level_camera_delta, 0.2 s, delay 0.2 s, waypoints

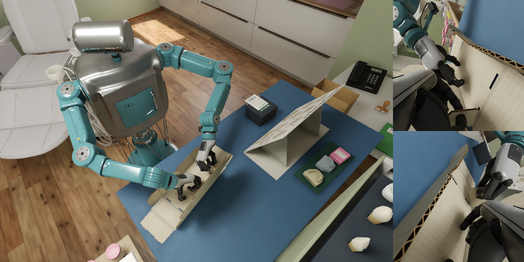R -71 890 390, 25 92 -29, 77 -1 63, 37, tips 15 11 113, 15 84 115, 6 43 75. L 12 864 482, 36 84 -40, 60 12 79, 0, tips 15 -32 108, 20 -46 104, 7 -45 63. Base. Camera 898, -5 77 63, 100 6 0

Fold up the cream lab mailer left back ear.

R500521500499500505508t501500500i502516502m500500500 L490513491495475516500t503491492i504515487m500500500 B500501500
